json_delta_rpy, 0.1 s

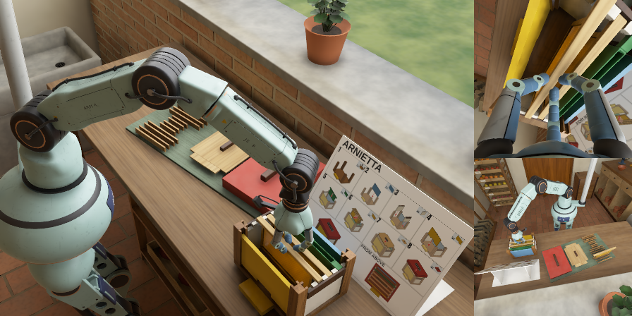R 480 -394 146, -2 1 -100, 97 25 -2, 18, tips 0 -16 148, 14 10 147, -14 10 147. Base. Camera 81 -1082 1131, 27 70 -66, 93 -36 0

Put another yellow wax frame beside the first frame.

{"arm": {"position": {"x": -0.4, "y": 0.1, "z": -1.6}, "grip": 0.02}}
